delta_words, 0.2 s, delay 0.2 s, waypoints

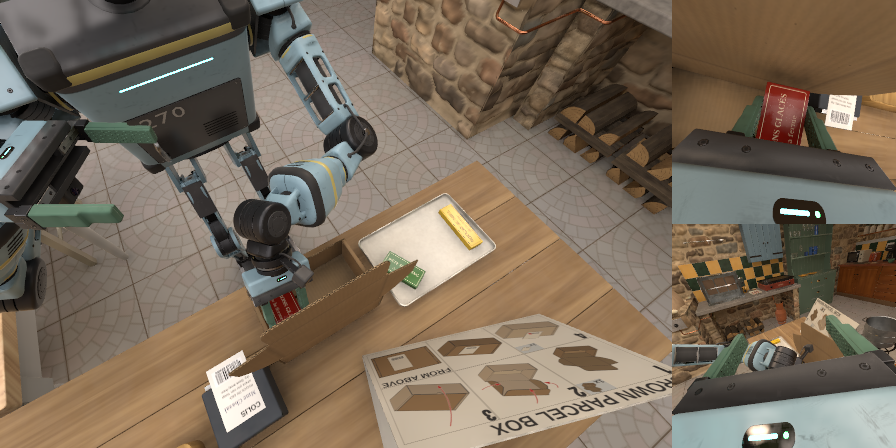R -239 265 216, 100 7 3, 4 -10 -99, 110. L -102 600 124, 13 80 -58, -84 -22 -49, 55. Camera 1508, -2 88 48, 100 2 0

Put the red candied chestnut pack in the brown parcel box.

R right 0 tipaway 0 L right 3 down 61 tipaway 0 close 9
